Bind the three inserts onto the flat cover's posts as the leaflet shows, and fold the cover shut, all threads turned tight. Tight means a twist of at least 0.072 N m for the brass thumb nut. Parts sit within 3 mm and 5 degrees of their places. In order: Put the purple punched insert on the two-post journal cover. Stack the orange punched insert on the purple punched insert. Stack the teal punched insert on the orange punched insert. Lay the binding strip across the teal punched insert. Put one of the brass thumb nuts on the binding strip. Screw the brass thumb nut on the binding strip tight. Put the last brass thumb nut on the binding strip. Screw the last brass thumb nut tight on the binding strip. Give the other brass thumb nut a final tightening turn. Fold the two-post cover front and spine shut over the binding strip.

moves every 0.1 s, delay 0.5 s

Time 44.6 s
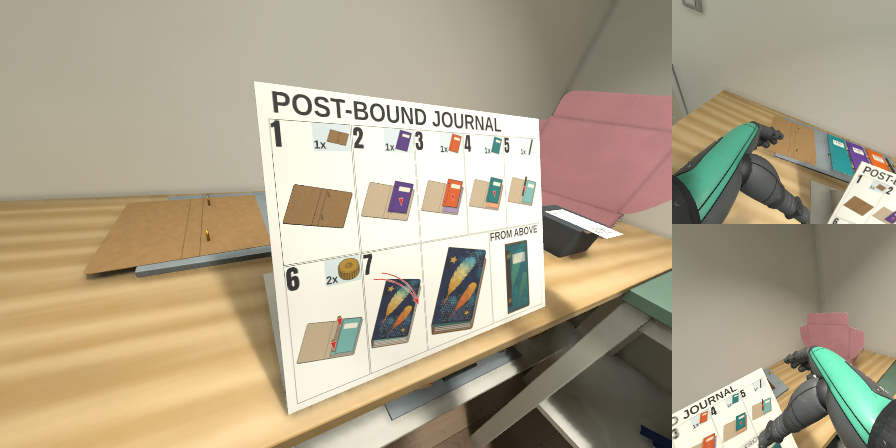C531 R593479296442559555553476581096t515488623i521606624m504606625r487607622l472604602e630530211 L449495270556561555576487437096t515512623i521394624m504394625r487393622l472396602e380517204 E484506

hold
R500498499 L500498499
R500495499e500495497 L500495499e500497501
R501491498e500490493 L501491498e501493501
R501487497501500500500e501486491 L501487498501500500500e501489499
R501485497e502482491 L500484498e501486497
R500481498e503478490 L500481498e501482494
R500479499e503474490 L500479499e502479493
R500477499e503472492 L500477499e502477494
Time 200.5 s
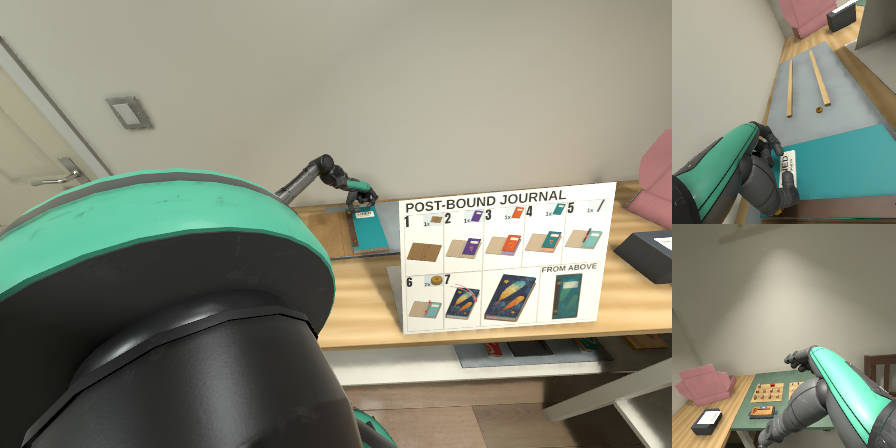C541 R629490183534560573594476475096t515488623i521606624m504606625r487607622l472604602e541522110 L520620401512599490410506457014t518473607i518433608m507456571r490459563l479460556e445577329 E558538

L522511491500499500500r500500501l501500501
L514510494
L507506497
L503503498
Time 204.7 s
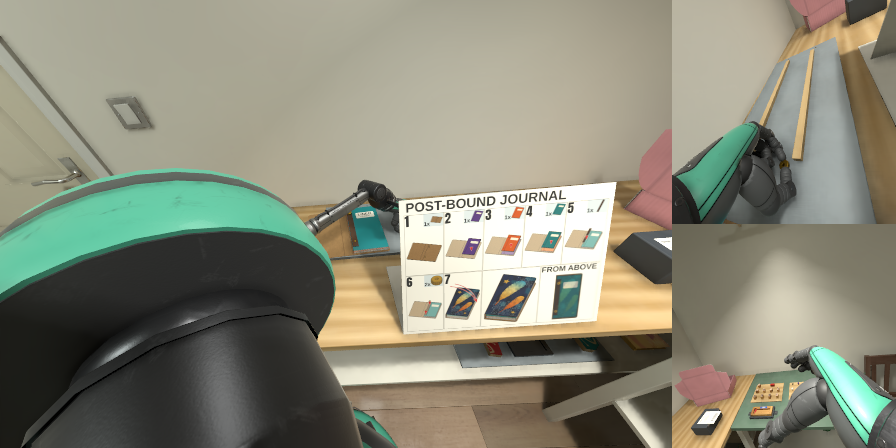C541 R629490183534560573594476475096t515488623i521606624m504606625r487607622l472604602e541523110 L548631389513599493417507445003t518467606i519442608m506456569r490460561l479460555e457585327 E558538

L501496500m500499499r499499499l500499499
L499490500
L497484500t500499498i501504498m500499500
L491479497500499500500t499500499m500500502r500500501l500501501
L484475495499496500500m500501503r500500502l500501502
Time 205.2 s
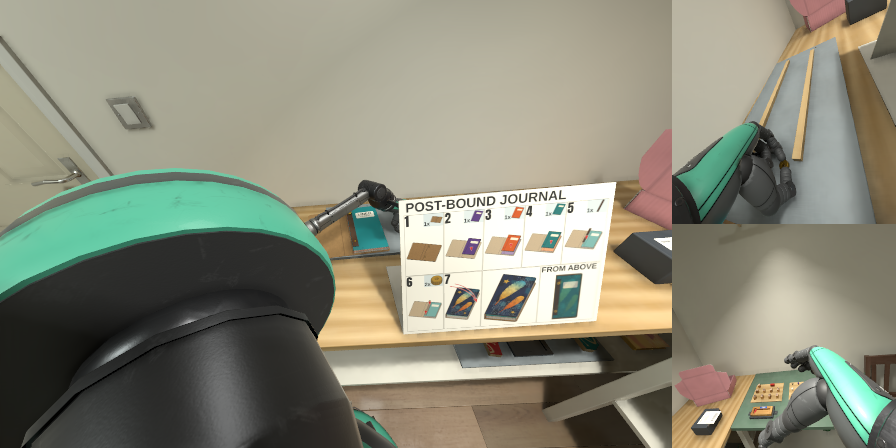C541 R629490183534560573594476475096t515488623i521606624m504606625r487607622l472604602e541523110 L548631389513599493417507445003t518467606i518442608m506456565r491459558l479460553e457585327 E558538

L471479491499487500500
L458490486499473500500t500499499i500503499r500500502e461506475
L448498483499464500500t500498499m500500501e462516462
L443500482499460500500e470520455
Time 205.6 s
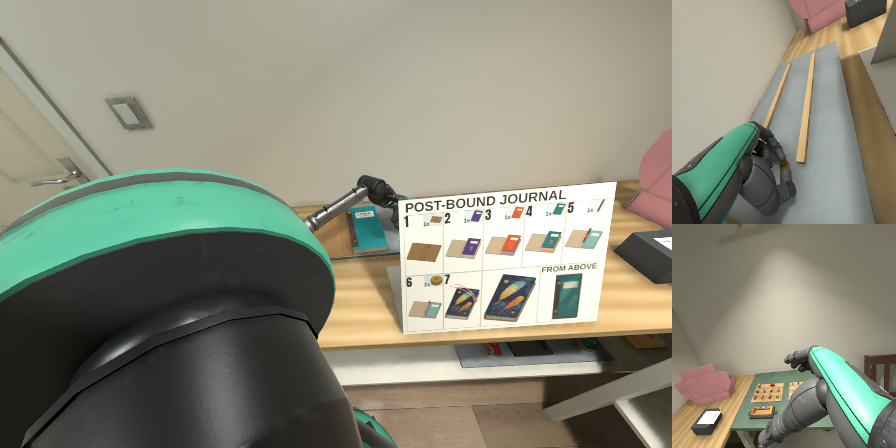C541 R629490183534560573594476475096t515488623i521606624m504606625r487607622l472604602e541522110 L548626389513599493417507444003t518467606i518442608m506455564r490458557l478459552e456584327 E558538

L446501484500461501500t500497499i501505498m500499499r500500499
L453501487500464501500t500496498i501506497l501500499
L461504488499472501500m500499498r500499498
L466506490499485501500l500499499
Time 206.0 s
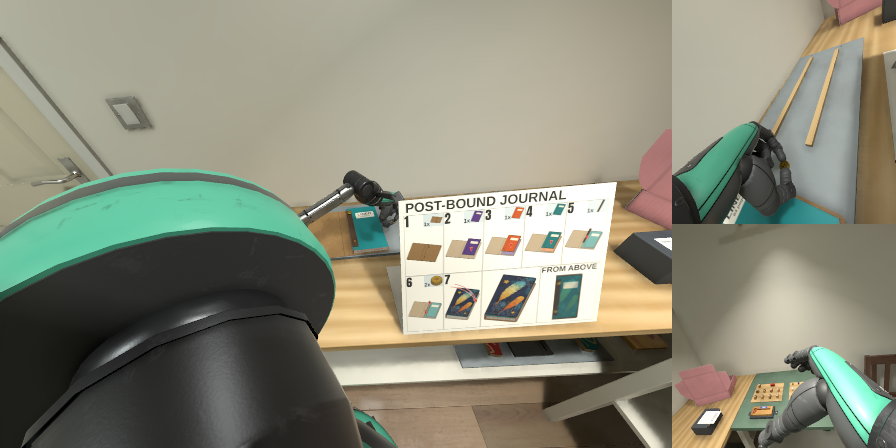C541 R629490183534560573594476475096t515488623i521606624m504606625r487607622l472604602e541522110 L531619383515599497441507420003t517468606i518442608m506456567r490458560l478460554e439585318 E558538

L472508492m500500499l500499499
L480508494500499501500t500497498r500500499
L488506496t500498498i501504498m500500501r500501500
L494503498r500501501l501501501
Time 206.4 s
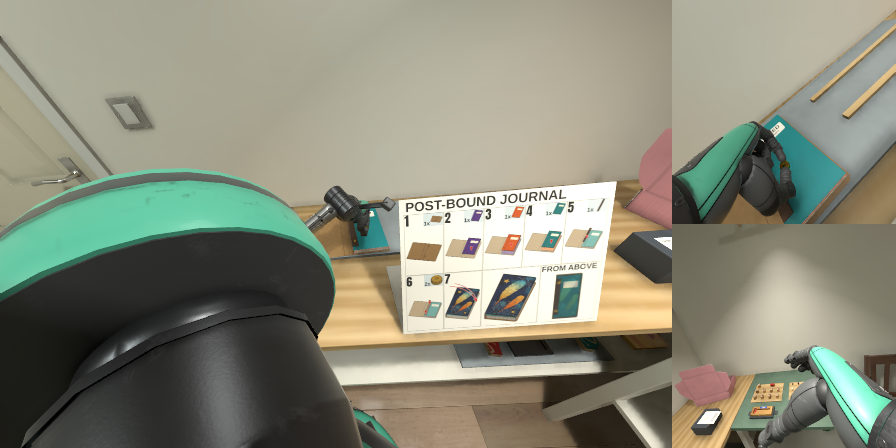C541 R629490183534560573594476475096t515488623i521606624m504606625r487607622l472604602e541522110 L510619378515599505487507401003t517467607i518442609m506455566r490458559l479460553e433592301 E558538

Lm500501502r500501502l501501502
L499501500
hold
hold
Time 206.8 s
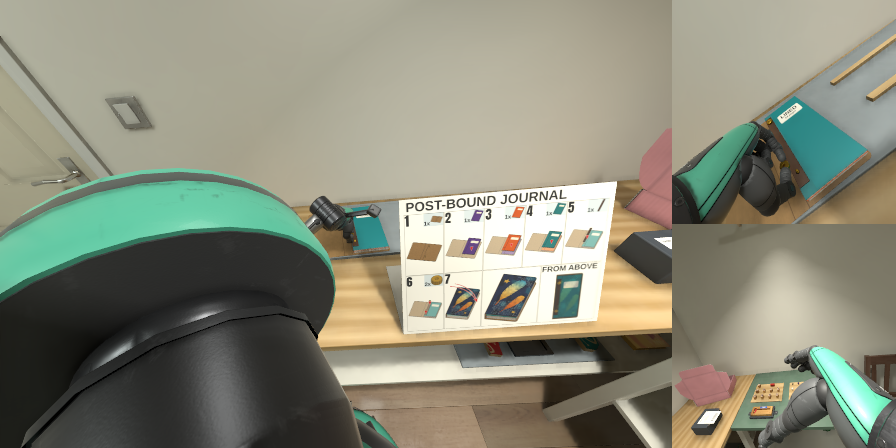C541 R629490183534560573594476475096t515488623i521606624m504606625r487607622l472604602e541522110 L501622375514599506492507401003t517467607i518442609m506455565r490458558l478459552e428592293 E558538

hold
hold
L503500498499500500500
L507501496
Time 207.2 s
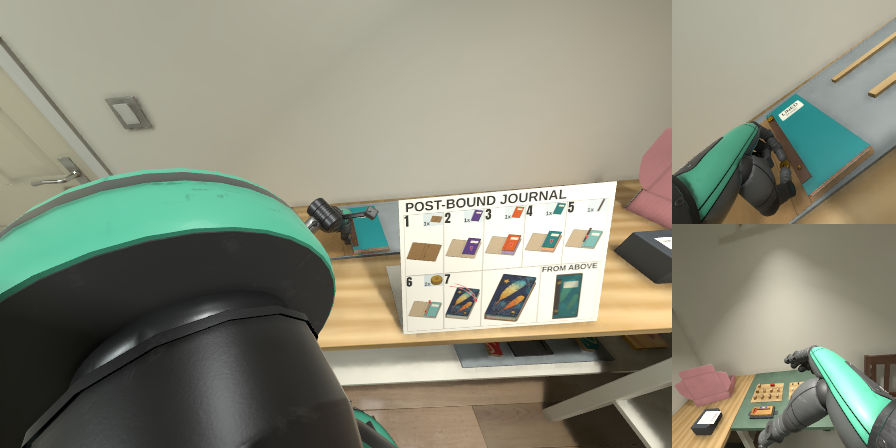C541 R629490183534560573594476475096t515488623i521606624m504606625r487607622l472604602e541522110 L500623375514599506492507401003t518467607i519442609m506456567r490459560l479460554e428592293 E558538

L509501496499499500500
L509501496499499499500e503500504
L506501498e502499503
L503502499499500500500
L501502500
L500502500
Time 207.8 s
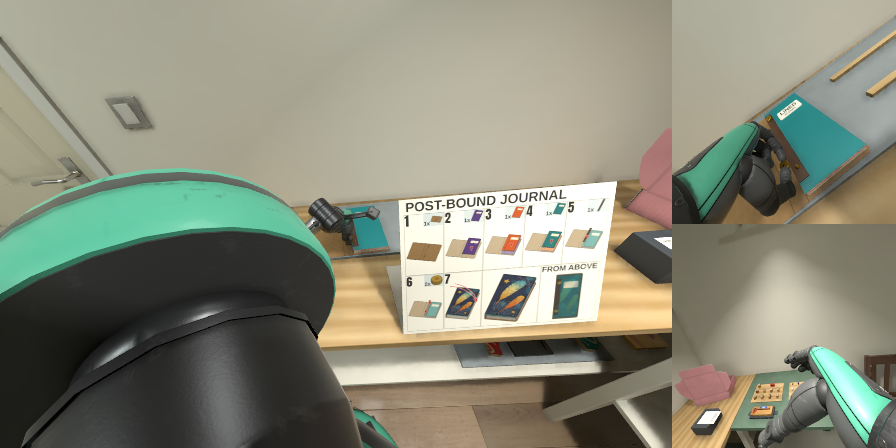C541 R629490183534560573594476475096t515488623i521606624m504606625r487607622l472604602e541522110 L502623374514599504492506400003t518467607i519442609m506456567r490459560l479460554e429593293 E558538

L499502501
L499503501
L500502500
L500502499
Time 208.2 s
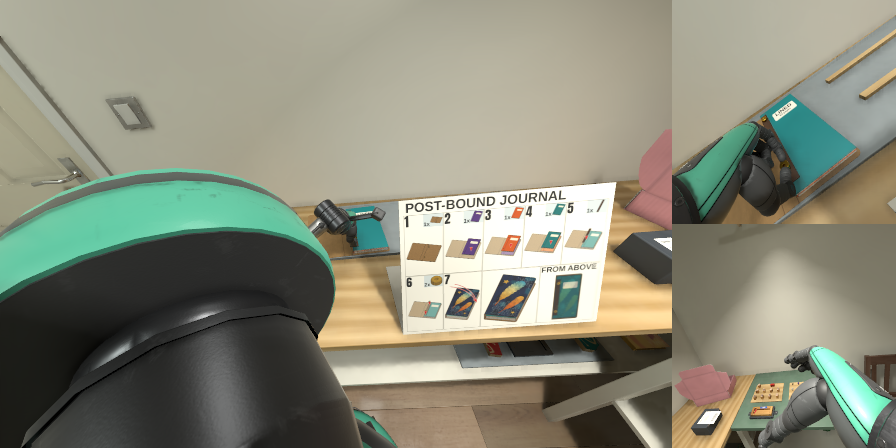C541 R629490183534560573594476475096t515488623i521606624m504606625r487607622l472604602e541523110 L505624373514599503493504400003t518467607i519442609m506456567r490459560l479460554e430593295 E558538

hold
hold
L500502501500524500500t499498499i501506498m500500501
L501502501500547500500t499497498i501507497m500499500r500499499
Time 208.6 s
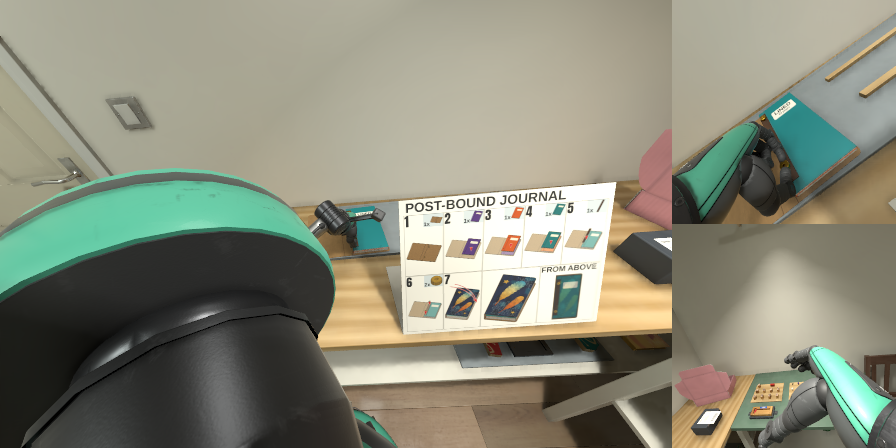C541 R629490183534560573594476475096t515488623i521606624m504606625r487607622l472604602e541523110 L504625373514599503493504400003t518467607i519442609m506456567r490459560l479460554e430593294 E558538

L500502501501554499500t499496498i501508496m500499498r500499498l500499498
L500502501501552499500t500495498m500500497
L500501501501550499500i502509496m500500497r500499497e493468533
L501501501501549499500m500499498l500499498
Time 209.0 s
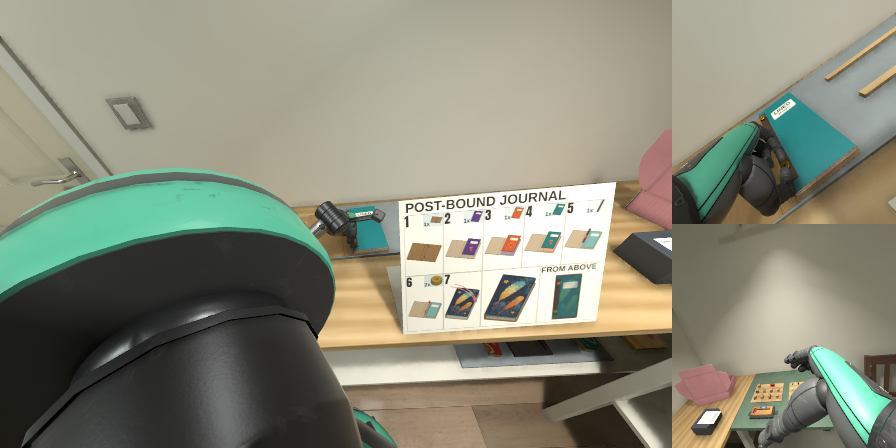C541 R629490183534560573594476475096t515488623i521606624m504606625r487607622l472604602e541523110 L505625373514599503493504400002t518467606i519442609m506456567r490459560l479460554e430593294 E558538

L501501501501551499500m500499498
L502501500500555499500
L502501499500555499500
L501501499500551499500
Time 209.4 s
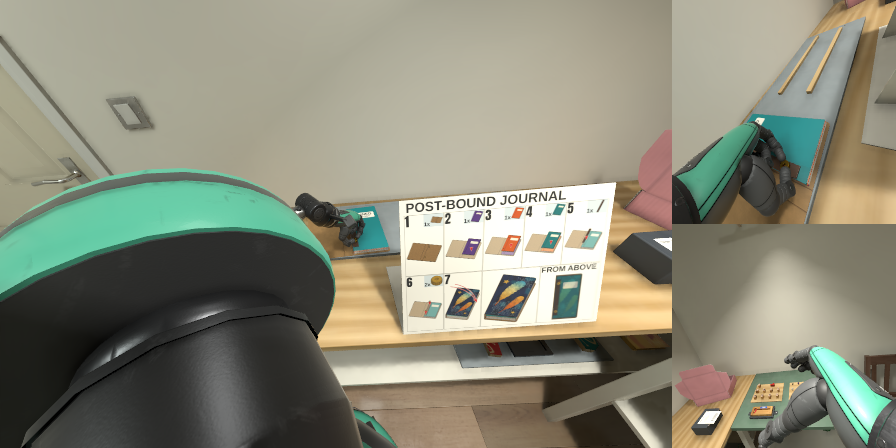C541 R629490183534560573594476475096t515488623i521606624m504606625r487607622l472604602e541523110 L505625373513599493429505430003t517466606i518442609m506456566r490458558l479459553e418576305 E558538

L500500499500546499500i500507496
L500500500500533499500t500498499i500503498
L500499500500517499500t500501500i501500500
L499499500500504500500i501499500
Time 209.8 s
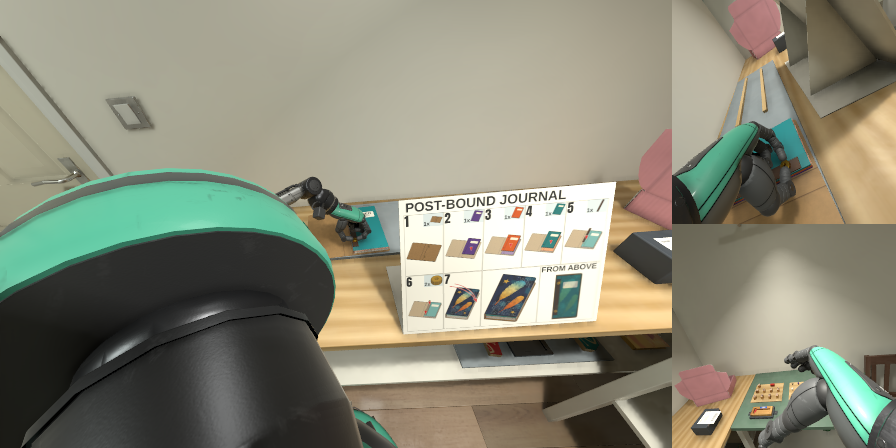C541 R629490183534560573594476475096t515488623i521606624m504606625r487607622l472604602e541523110 L505625373505599485400506507003t518467606i520442609m506455563r490457556l478458551e428568325 E558538

L499500500500496500500t500503501i500498500
L499500501500482500500t500503500i500497500
L500500501500467500500t500505501i500494500m500500501
L500499501500458500500t500502499i499494499m500501505r500502504l500500503
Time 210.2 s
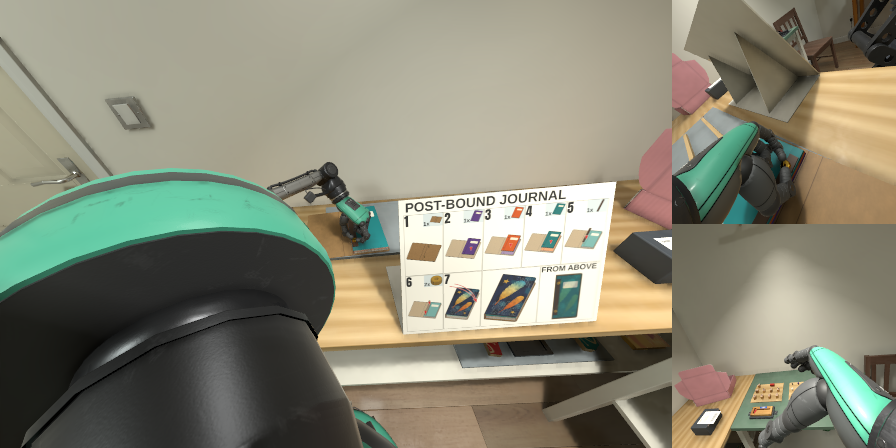C541 R629490183534560573594476475096t515488623i521606624m504606625r487607622l472604602e541522110 L505625373497599484418507557003t518467606i519442609m506455563r490457556l478458551e438565334 E558538

L498499501500450500500i498496499m500502507r500501504l501502505
L497499501500445500500i498499499m500502508l501503505
L497499500500448500500t500499500m500500506r500501506l501502504
L499499500500453500500m500499504l500500503e479506467
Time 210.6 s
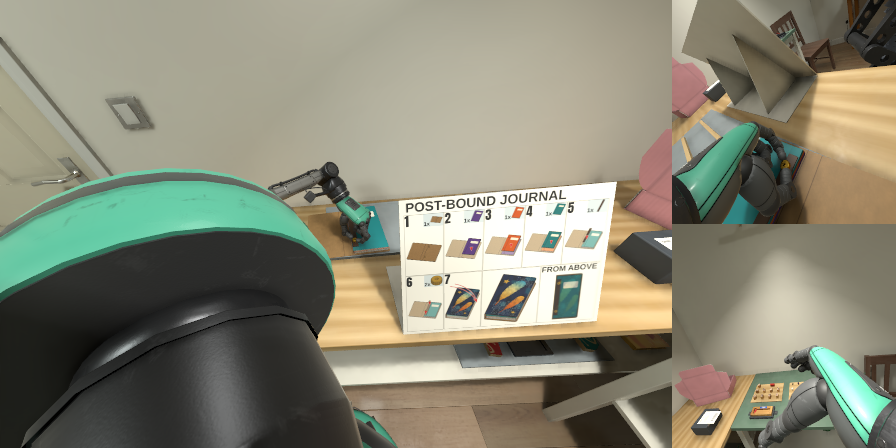C541 R629490183534560573594476475096t515488623i521606624m504606625r487607622l472604602e541522110 L505625373499599484411507546007t518470607i520440609m506455563r490457556l478458551e433565330 E558538

L500500499500455500500l500500503
L500500499500455500500m500500502r500500502e498523471
L499500498500455500500m500500501
L500500499501450500500
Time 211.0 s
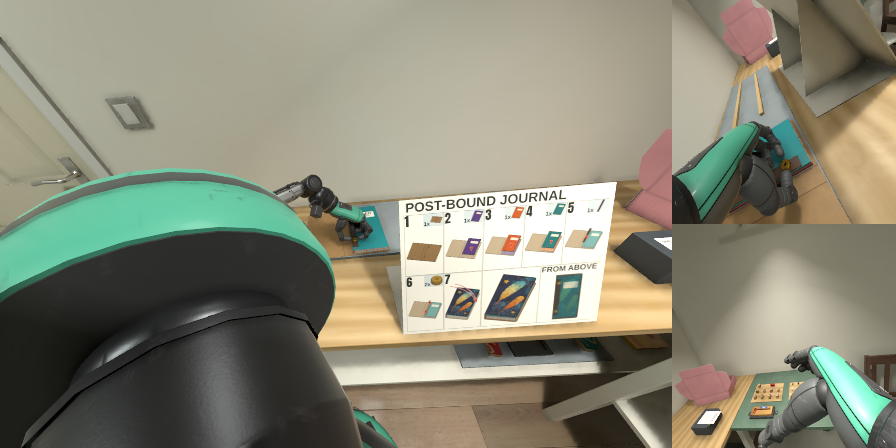C541 R629490183534560573594476475096t515488623i521606624m504606625r487607622l472604602e541523110 L505625373509599487404506474010t518471606i518435608m506457571r490459560l479460556e418568314 E558538

L501501499501444501500
L502500499500441501500
L502500498500443501500
L502500498500459501500
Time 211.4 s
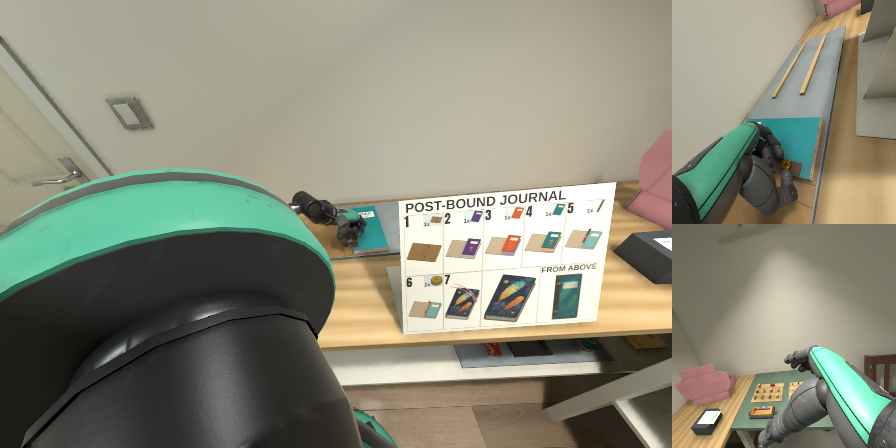C541 R629490183534560573594476475096t515488623i521606624m504606625r487607622l472604602e541523110 L504625373515599495440505420010t518471606i518435608m506456574r490460566l479461559e417577302 E558538

L502501498500479501500e524511507
L501502499499492501500
hold
L501500500
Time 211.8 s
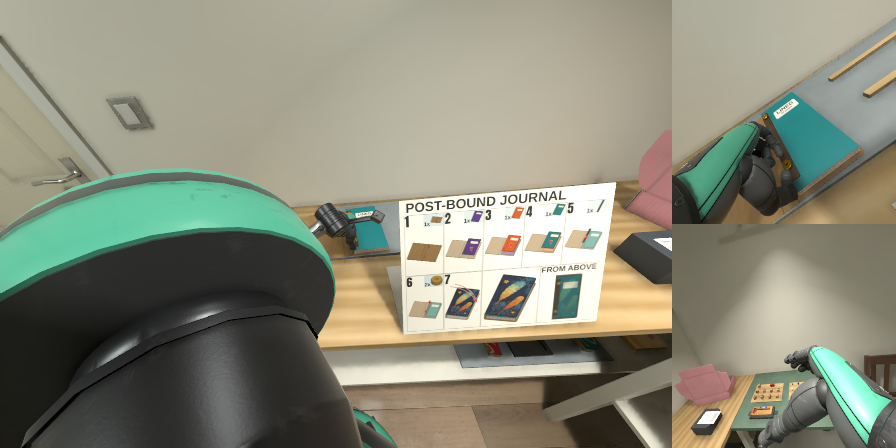C541 R629490183534560573594476475096t515488623i521606624m504606625r487607622l472604602e541523110 L504625374514599508516506402010t518471606i518435608m506456574r491460566l479461559e435596296 E558538

L501500500500500501500
hold
hold
L501500500t500498500i500502500
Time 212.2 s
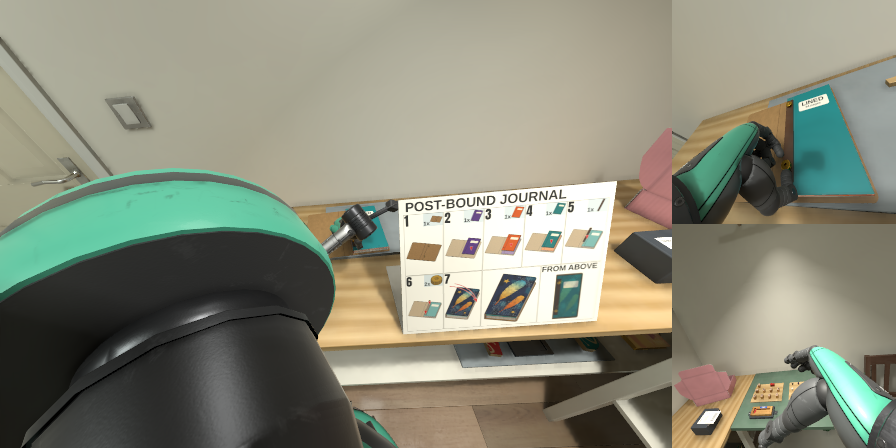C541 R629490183534560573594476475096t515488623i521606624m504606625r487607622l472604602e541522110 L504625373510599512545506411010t518471606i518435608m506456574r491460566l479461559e441598297 E558538

Lt500495500i501505500
L501499500500501500500
Li501505500
L500500500500501500500t500502500i500501500
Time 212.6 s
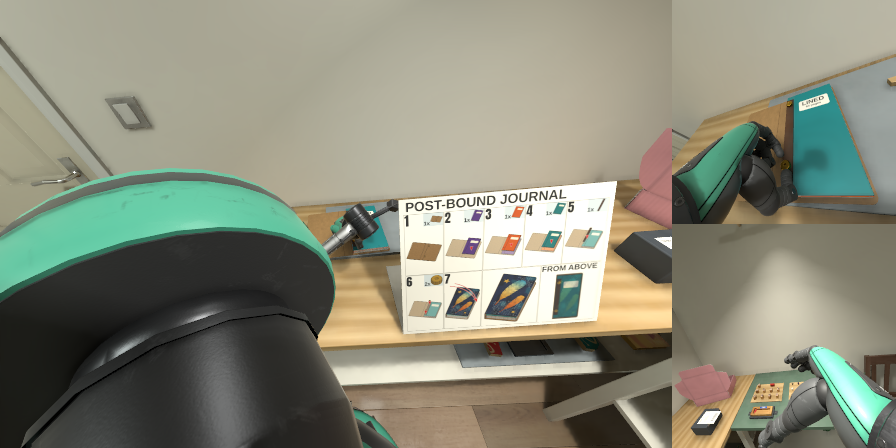C541 R629490183534560573594476475096t515488623i521606624m504606625r487607622l472604602e541522110 L504625373509599512545507411010t518471606i518435608m506456574r491460566l479461559e441598298 E558538

L500500500500502500500t500500499i500502499m500500499r500500499
L500500501500505500500t500499498i500502498m500500497r500500497l500500498
L500500501500511500500t500496498i500504498
L499500501500529500500m500500497r500500497l500500497
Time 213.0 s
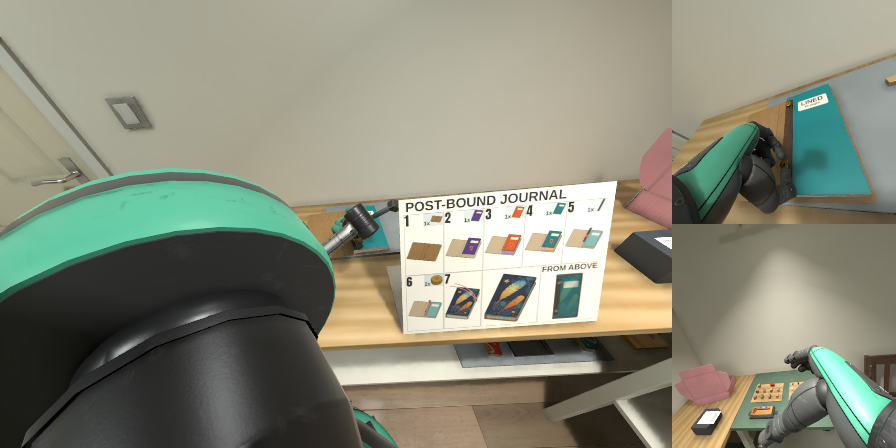C541 R629490183534560573594476475096t515488623i521606624m504606625r487607622l472604602e541522110 L504625373510599512544507410004t517467607i518440608m506456574r491460566l479461559e442598298 E558538

L499500502500547500500m500500497r500500497e451469498
L499500502500555500500t500496498i501504498m500500497l501499498
L499500502500556499500t500495498i501505498m500500497r499500497l501499498
L500500502500552499500t500495498i501507497m500500497r499500497l500499498
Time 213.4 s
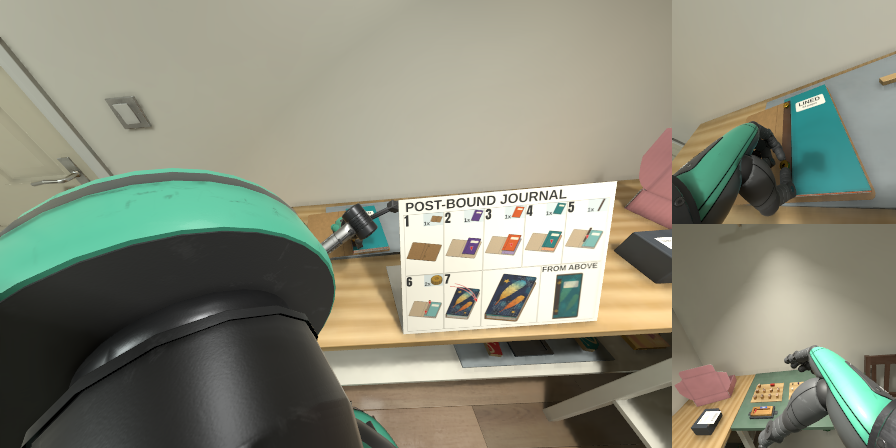C541 R629490183534560573594476475096t515488623i521606624m504606625r487607622l472604602e541522110 L504625373510599511536506407003t518467606i518442607m506456572r491460564l479461558e439597297 E558538

L501500502501547499500
L501500502501544499500m500500497r500499498l500500498
L501500502500543499500
L501500502500543499500m500499497r500499498l500499498
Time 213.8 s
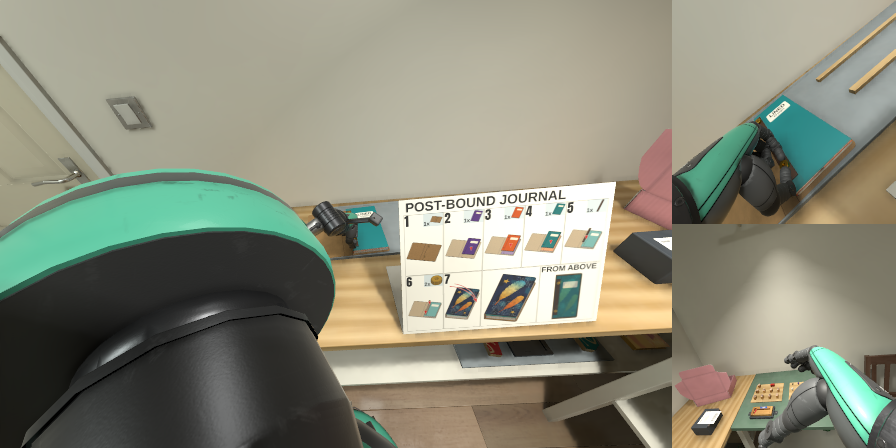C541 R629490183534559573594476475096t515488623i521606624m504606625r487607622l472604602e541523110 L505625373514599500463505407003t518466606i518441607m506456568r490460561l479460555e420582300 E558538

L502500502500547499500
L503500501500553499500
L503500500500552499500t499494497r500499499
L502500500500544500500
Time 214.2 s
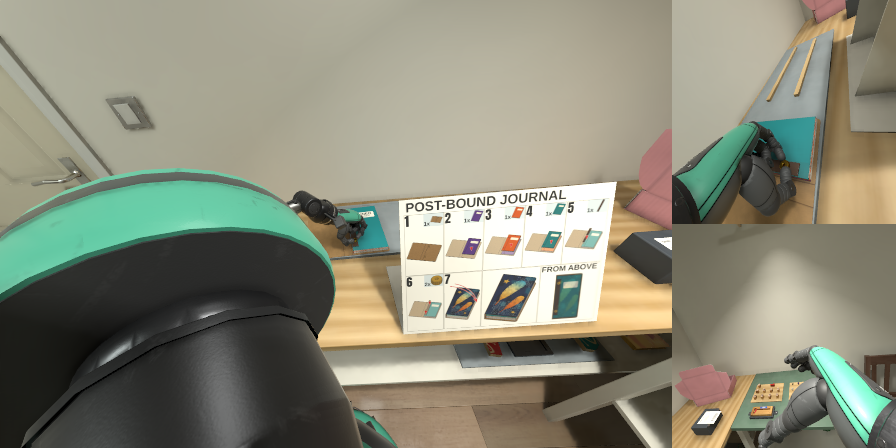C541 R629490183534559573594476475096t515488623i521606624m504606625r487607622l472604602e541523110 L505625373512599491414506450003t518467606i518442608m507456565r490459558l478459553e415565313 E558538

L500499500500537500500
L500499500500531500500t500496498i501504498
L500499500500521500500t500499500i500501500
L500499500500510500500t500501500i500499500
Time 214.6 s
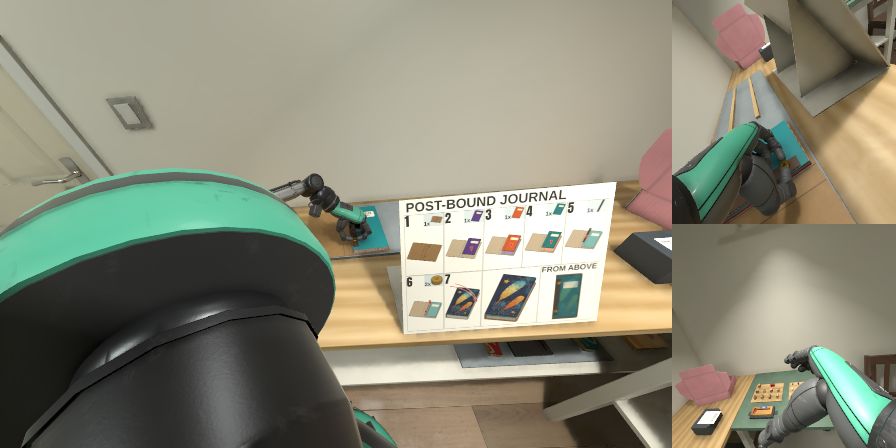C541 R629490183534560573594476475096t515488623i521606624m504606625r487607622l472604602e541522110 L506626373504599485402507519003t518467606i518442608m507455563r490459557l478458552e427562328 E558538

L499499500500500500500t500502500i500498500
L499499500500490500500t500503500i500497499e491500496
L500499500500478500500t500504501i499495500m500500501r500501501l500500501e480509484
L500499500499468500500t499502500m500501505r500501504l501502503e473518474
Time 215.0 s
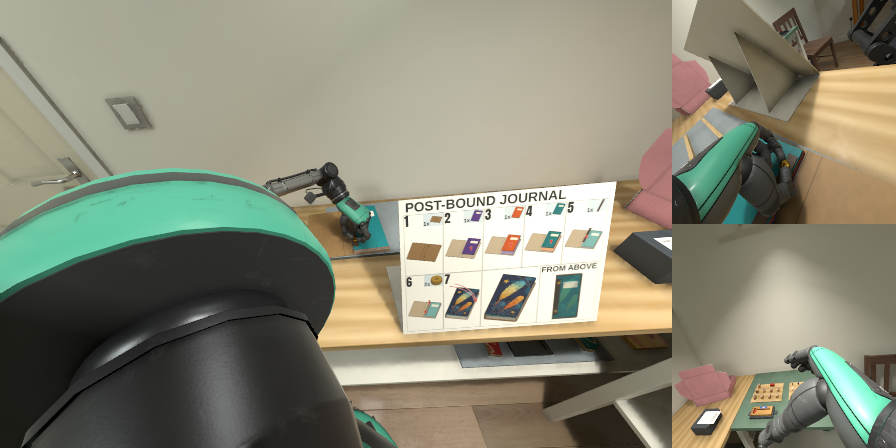C541 R629490183534560573594476475096t515488623i521606624m504606625r487607622l472604602e541522110 L505625373497599484420507559003t518467606i518442608m507455563r490458556l478458551e439561336 E558538

L498500500499462500500m500502507l500501503
L497500500500454501500m500502508r500501507l501502505
L497499501500447501500m500500506
L497499501500448500500m500499504l501501504
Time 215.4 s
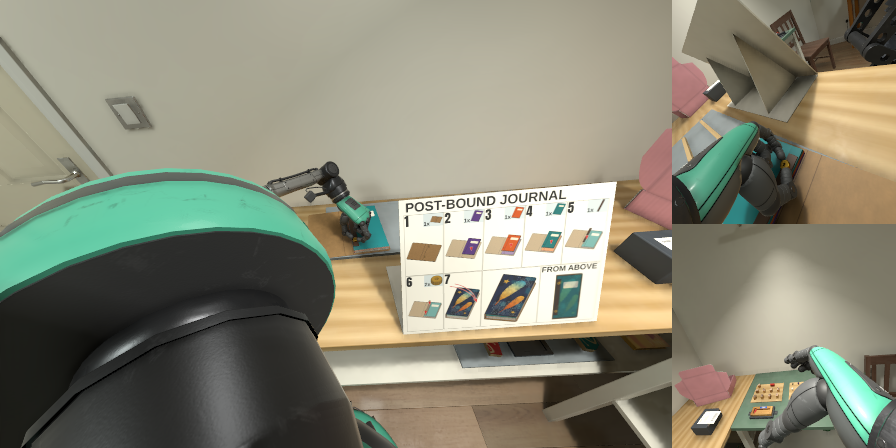C541 R629490183534560573594476475096t515488623i521606624m504606625r487607622l472604602e541522110 L506625373499599484413507548008t518470607i518438608m507455563r490458556l478458552e435563333 E558538

L499499500500452499500r500500502l500500502
L500500498500455500500r500500502l500500502e488511471
L500501498500456500500m500500501
L500501498500455500500
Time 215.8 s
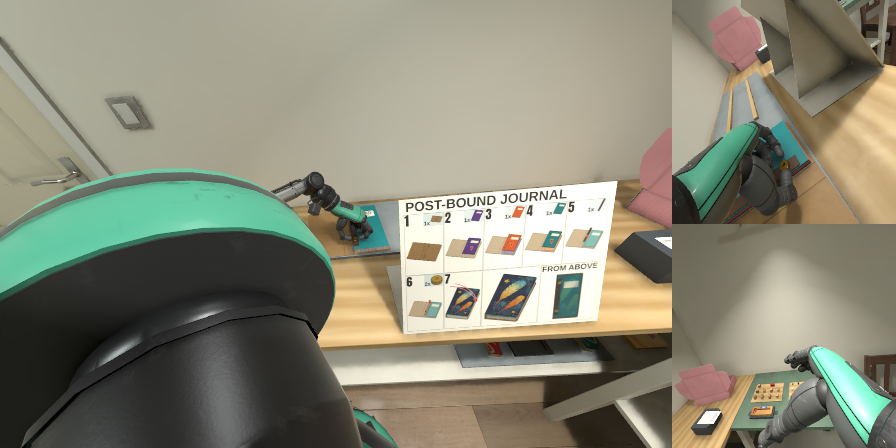C541 R629489183534560573594476475096t515488623i521606624m504606625r487607622l472604602e541522110 L505625373508599486401506484009t517470606i518436608m507457572r490460563l479461557e421568318 E558538

L501501499500450500500e525546472
L501500499500445501500
L502500498500442501500
L502500498500443501500
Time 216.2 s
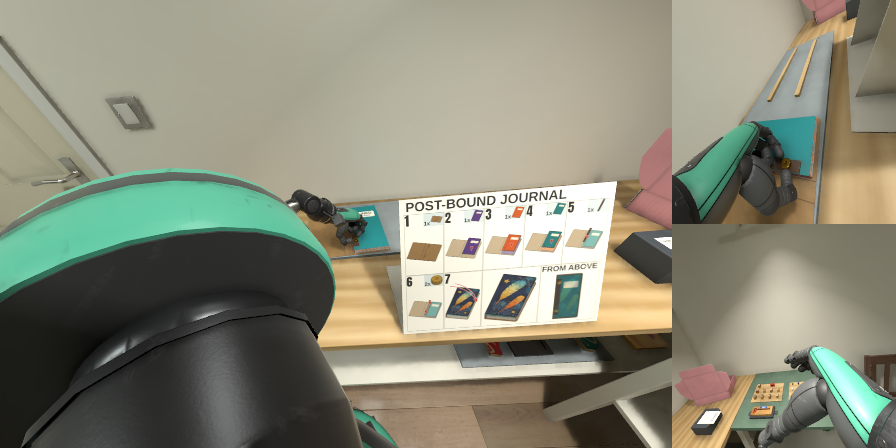C541 R629490183534560573594476475096t515488623i521606624m504606625r487607622l472604602e541522110 L504625373514599493428506431009t517470606i518436608m507456573r490460565l479461559e415570308 E558538

L503501498500459501500e544524506
L503502498500478502500
L502502499499492502500
L501501500499498501500
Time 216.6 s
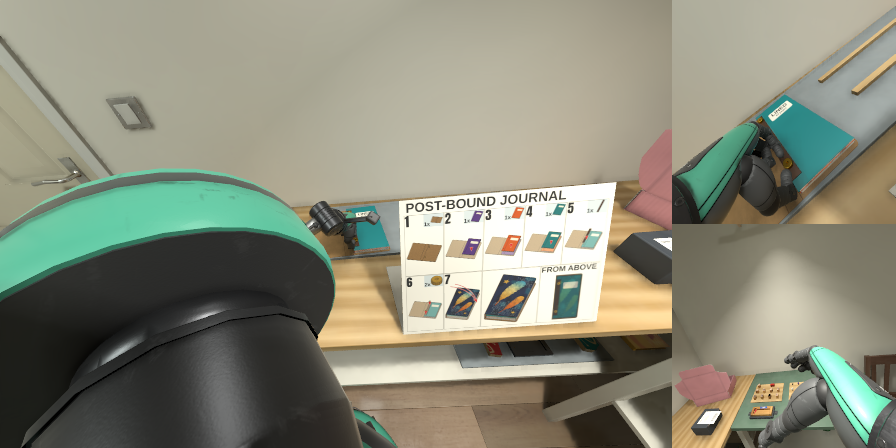C541 R629490183534560573594476475096t515488623i521606624m504606625r487607622l472604602e541523110 L504625374515599507505506400009t517470606i518436608m507457574r490460566l479461560e430592296 E558538

hold
hold
L502499500t500498500i500503500
L503499501t500495500i501505500
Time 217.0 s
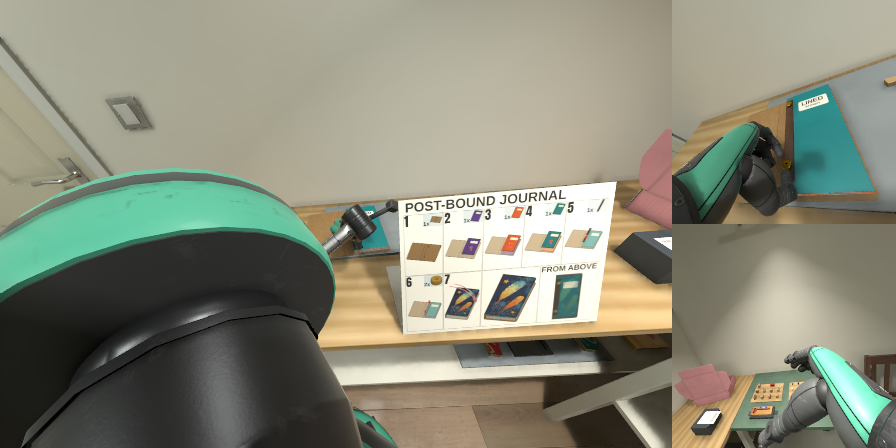C541 R629490183534560573594476475096t515488623i521606624m504606625r487607622l472604602e541522110 L504625373510599513544507410009t517470606i518436608m507457574r490460566l479461560e441598297 E558538

Li501505500
Li501505500
L500500500500501500500t500502499i500501499
L500500500500502500500t500499498i500502498m500500499r500500499l500500499
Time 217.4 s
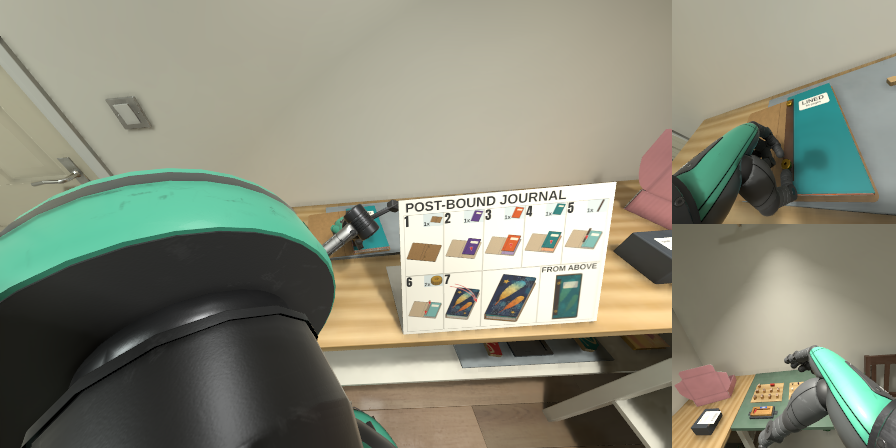C541 R629490183534560573594476475096t515488623i521606624m504606625r487607622l472604602e541523110 L504625373509599512544506411009t517470606i518436608m507457574r490460566l479461560e442599297 E558538

L500501500500505500500i500502498m500500497r500500497l501500497
L500500500501511500500t501497499i501503499
L499500501500529500500i501504499m500500497r500500497
L499500502500547500500t501496499i501505498m500500497r500500497l500500498e450469499
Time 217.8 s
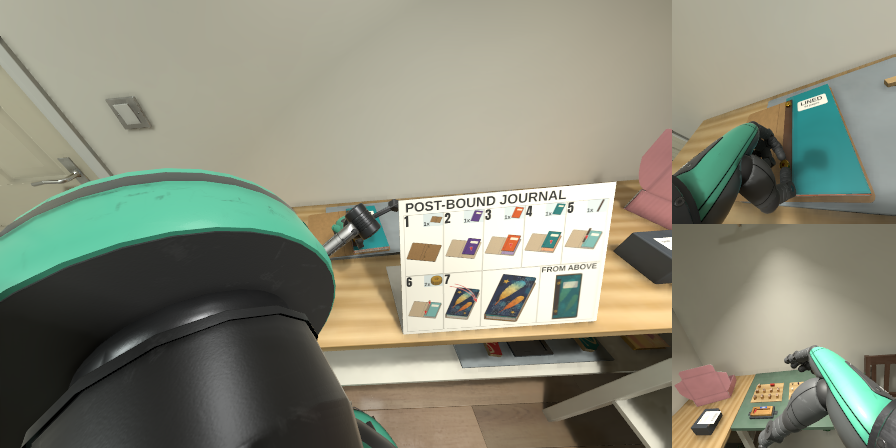C541 R629490183534560573594476475096t515488623i521606624m504606625r487607622l472604602e541523110 L505625373509599512544506410003t517467607i518441608m507457574r490460566l479461560e443599298 E558538

L499500502500556500500i501506498m500500497l500500498
L499501501500556499500t500494497m500500497r500500497l500500498
L500500501500552499500i501507497m500500497r500500497l501499498
L500500501501547499500m500500497l501499498
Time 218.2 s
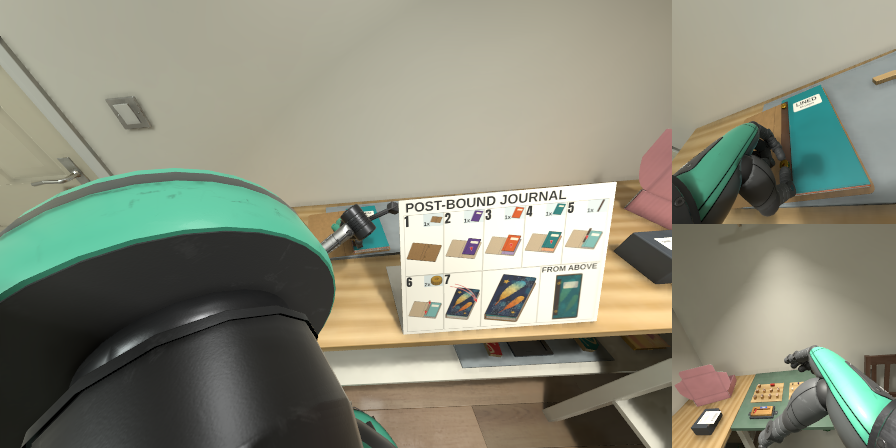C541 R629490183534560573594476475096t515488623i521606624m504606625r487607622l472604602e541523110 L505625374512599509524506403003t518467606i519441607m507456571r490460563l479461557e436596297 E558538

L500500501501544499500
L500500501500543500500m500500497r500499498l500499498e503476529
L501500502500543500500
L501500501500547499500
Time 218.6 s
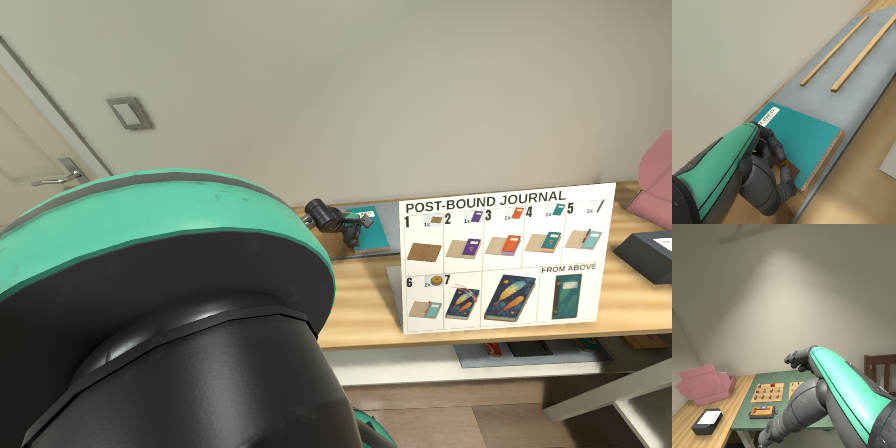C541 R629490183534560573594476475096t515488623i521606624m504606625r487607622l472604602e541523110 L505626373514599497447505415002t518466606i519441608m507456567r490460560l479461554e418577303 E558538

L502500500500553499500t499494497m500499499r499499499l499499499
L502500500500552499500
L501500500500545500500
L500500500500539500500r500498499
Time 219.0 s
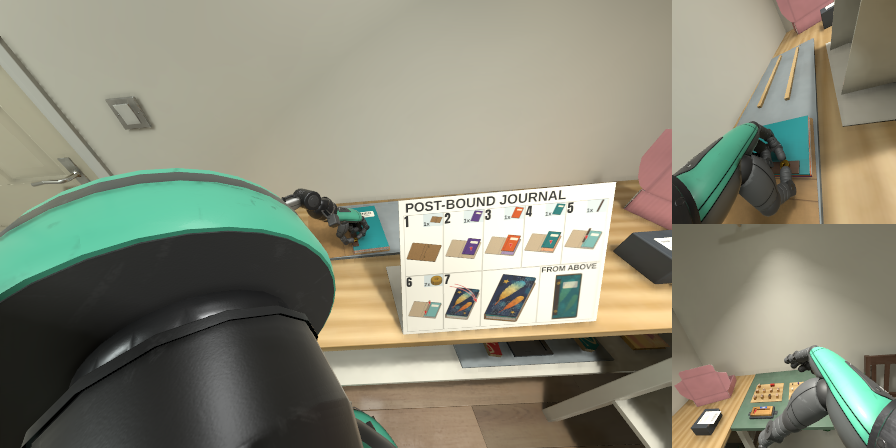C541 R629490183534560573594476475096t515488623i521606624m504606625r487607622l472604602e541522110 L505625373511599490410505457002t518466606i519441608m507456564r491460558l479459552e416566313 E558538

L500499500500531500500t500497498i501504498r500499500
L500499500500520500500t500499500i500501500r500501500
Lt500501500i500499500r500501500
L499499500500499500500t500502500i500498500r500501500
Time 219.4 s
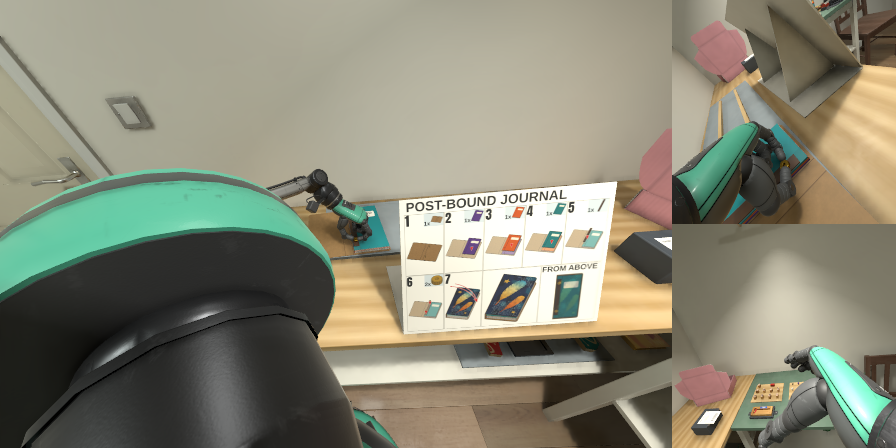C541 R629490183534560573594476475096t515488623i521606624m504606625r487607622l472604602e541522110 L506625373502599484406507534003t518467606i519442608m507455563r490458557l478458551e431562331 E558538

L499499500500489500500t500503500i500497500e489500494
L500499500500476500500t500504501i499495500m500501502r500501502l500500501e479511482
L499500500499466500500t500502500m500501506r500502503l501502503e472518472
L498500500499459500500m500502507r500501506l501502506
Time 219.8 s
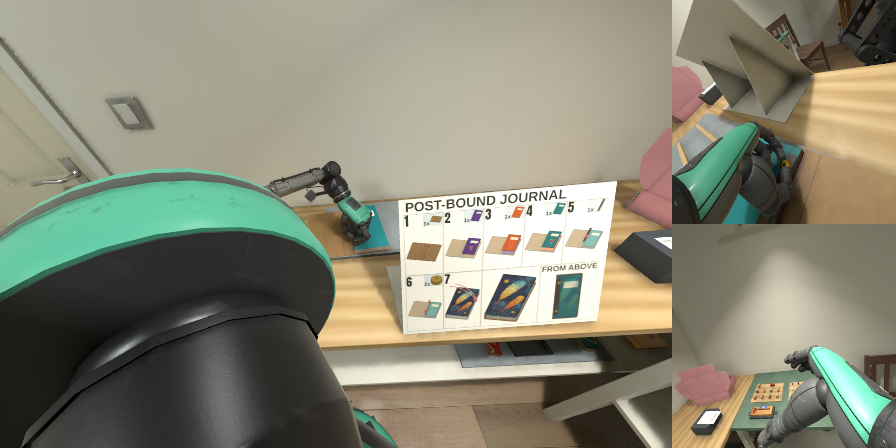C541 R629490183534560573594476475096t515488623i521606624m504606625r487607622l472604602e541522110 L505625373497599485421507561003t518467606i519441608m507455563r490458556l478458551e439562335 E558538

L498499501500452500500m500501507r500500504l501501503
L498499501500447500500m500500505r500500503l500500502
L498499500500449500500m500499504r500500502l500500502e473508462
L499499499500453500500r500500502
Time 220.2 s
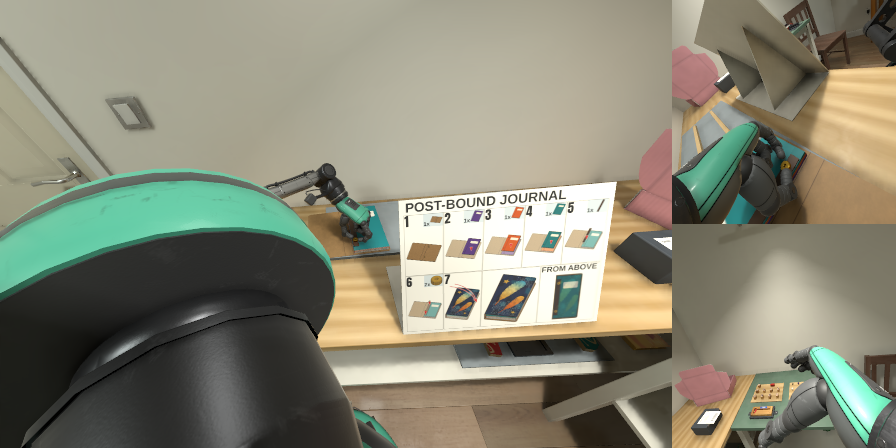C541 R629490183534560573594476475096t515488623i521606624m504606625r487607622l472604602e541523110 L506625373502599484406507534009t518470607i518437608m507456565r490460558l478459552e432566329 E558538

L500500499500455500500r500500502e490513471
L501501499500455500500r500500502l500500502
L501501498500452500500r500500502
L501501498500447501500
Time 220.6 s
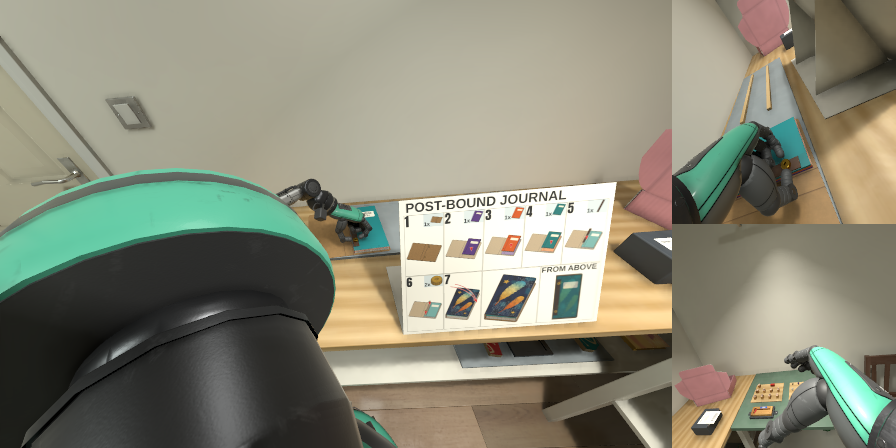C541 R629490183534560573594476475096t515488623i521606624m504606625r487607622l472604602e541523110 L505625373510599488405506471009t518470606i518436608m507457572r490460562l478460556e421569317 E558538

L501500498501443501500l501501501
L502500499501441501500
L503500498500447501500
L504500498500465501500
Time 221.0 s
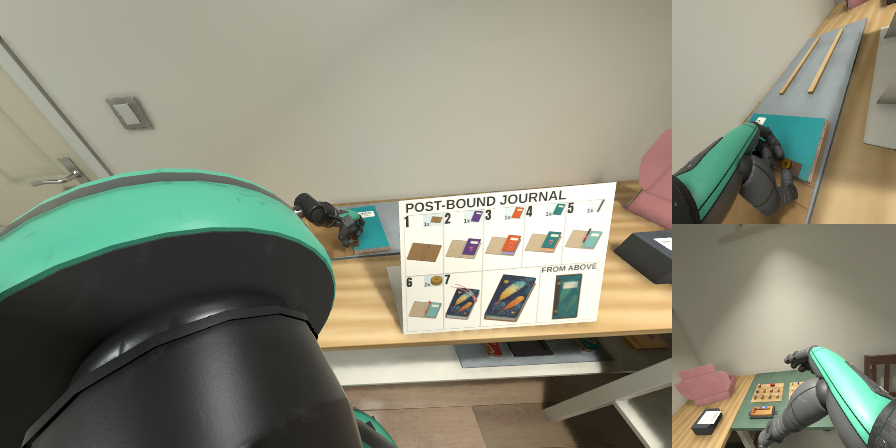C541 R629490183534560573594476475096t515488623i521606624m504606625r487607622l472604602e541523110 L504625373516599498451506413009t518470606i518436608m507457574r490460565l478460559e418579301 E558538

L503502498500483501500
hold
L501501499499499501500
L501499500
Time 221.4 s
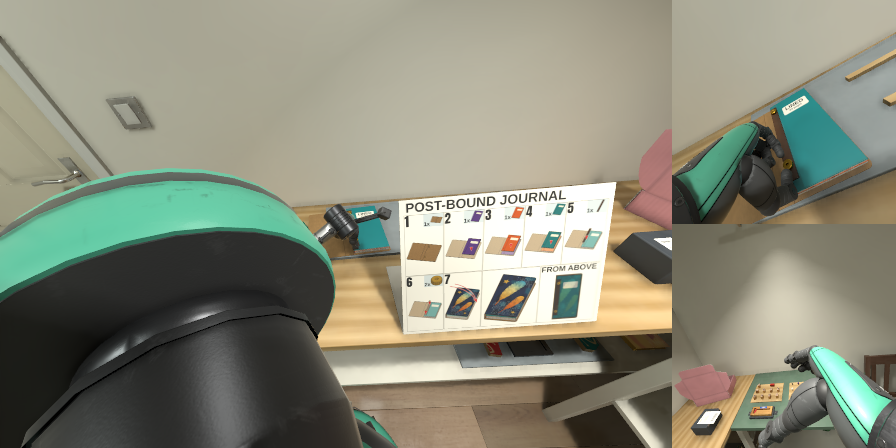C541 R629490183534560573594476475096t515488623i521606624m504606625r487607622l472604602e541523110 L504625374512599511530507405009t518470606i518436608m507457574r490460566l479461560e438597296 E558538

hold
Lt499496500i500504500
L501500501t499495500i500505500
Li501505500
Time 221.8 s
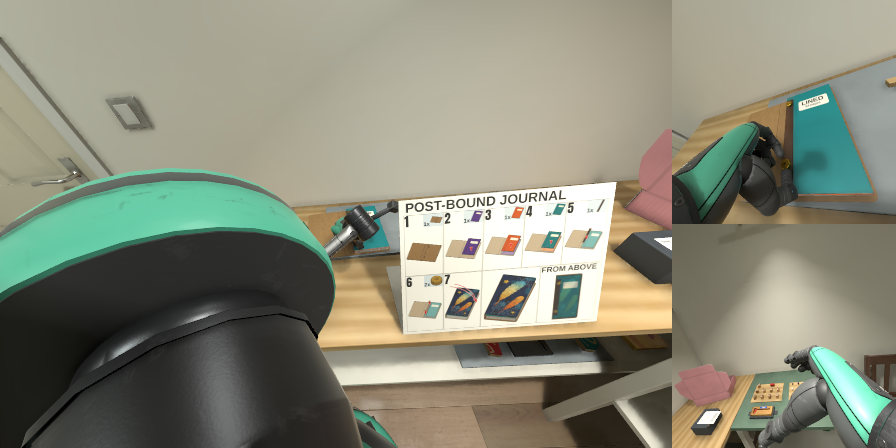C541 R629490183534560573594476475096t515488623i521606624m504606625r487607622l472604602e541523110 L505626373510599512545507411009t518470606i518436608m507457574r490460566l479461560e443600296 E558538

Li501505499
L500500501500501500500t501501499i501502498
Lt501499498i500503498m500500498r500499498l500499498
L500501500500503500500i500502498m500500497r500500497l500500497
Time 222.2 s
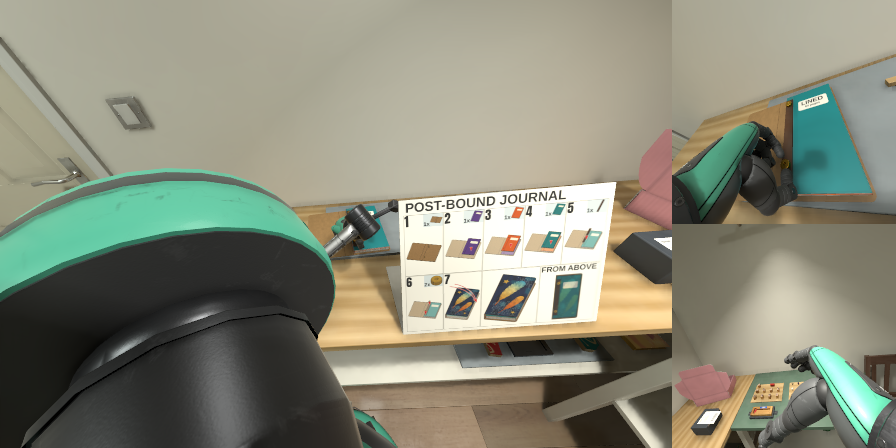C541 R629490183534560573594476475096t515488623i521606624m504606625r487607622l472604602e541523110 L505625373509599512544507411007t518469606i518437608m507457574r490460566l479461560e443600297 E558538

L500500500500506500500t500496499i500503499m500500497
L500500500500514500500t501496499i501504499m500500497r500500497l501500498
L499500502500533500500t500495498i501505498m500500497r500500497l501499498
L499501502500550500500t500494498i501506498m500500497l501499498e448467502
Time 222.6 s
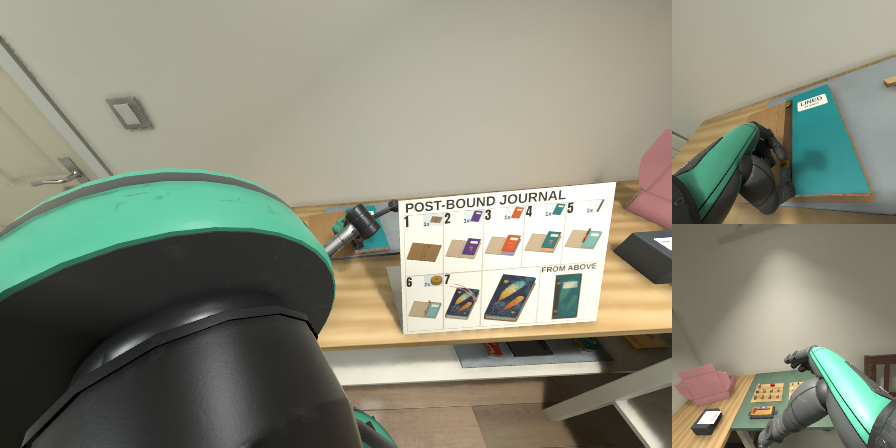C541 R629490183534560573594476475096t515488623i521606624m504606625r487607622l472604602e541523110 L505625374509599512544507410003t517467606i519441607m507457574r490460566l479461560e444600297 E558538

L499501502500557500500t500494497m500500497r500500497l500500498
L499501502500556500500m500500497l500500498
L500500502500551499500i501506497m500500497r500499497l500500498
L500500501500547499500m500500497l500499498
